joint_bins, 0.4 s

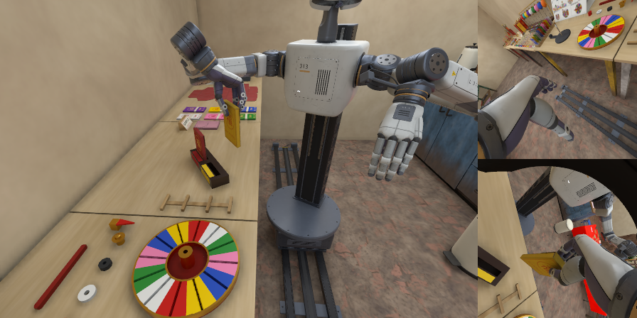R joints 89 32 -64 79 123 -107 -104, 526 -118 274, 19 26 -95, -91 40 -7, 11, tips 15 31 124, 21 56 126, 4 56 125, -12 55 121, -28 53 109. L joints 63 70 -43 126 66 -88 47, 493 300 216, 0 0 -100, -100 1 0, 96, tips 15 13 123, 21 -106 124, 4 -106 125, -13 -107 121, -28 -104 102. Torso joints 614. Base. Camera 1055 292 525, -68 -50 -54, -57 82 -4

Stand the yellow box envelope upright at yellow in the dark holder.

128 127 128 126 128 128 127 0 128 128 128 128 128 128 128 128 128 128 128 128 128 128 128 128 128 128 127 128 129 127 255 128 128 128 128 128 128 128 128 128 128 128 128 128 128 128 128 126 127 128
